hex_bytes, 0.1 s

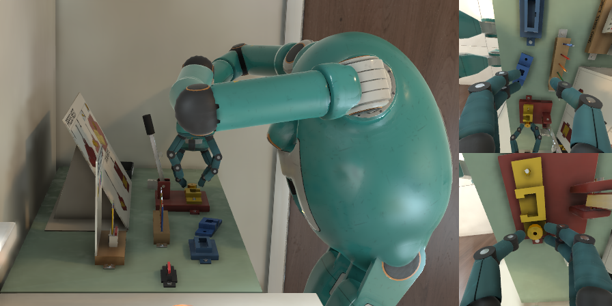R -77 513 1879, 1 100 -1, -100 1 -5, 30, tips 0 -25 145, 12 22 147, -12 22 147. L -61 416 1595, 0 100 1, -99 0 -13, 47, tips 0 33 145, 12 -32 147, -12 -32 147. Base. Camera 566, 1 22 97, 100 -5 0

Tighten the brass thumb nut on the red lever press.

8027FC808800800800C65800800800800800800800800800800800800800800800A00800800800800800800800800800800800800
